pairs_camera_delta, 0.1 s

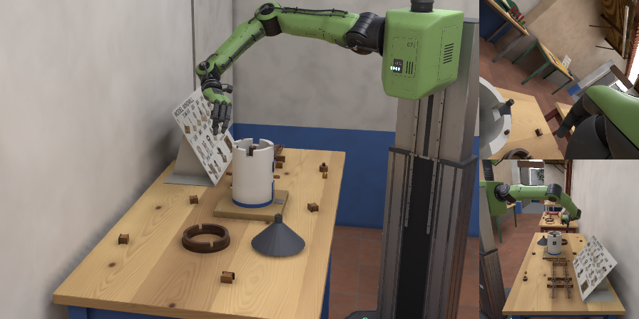R -62 -91 1953, -10 99 -12, 44 -6 -90, 24, tips 15 19 124, 15 74 125, 6 43 74, -10 40 66. Base. Camera 1643, 0 -94 -34

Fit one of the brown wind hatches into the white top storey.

position x=+0 y=+20 z=+8 rotation rx=+0.0 ry=+0.0 rz=+0.0 thumb thumb_x=+0 thumb_y=+0 thumb_z=+0 index index_x=-1 index_y=+0 index_z=+0 middle middle_x=+0 middle_y=+0 middle_z=+0 ring ring_x=+0 ring_y=-1 ring_z=+0 | base forward=+0 left=+0 turn_left=+0.0
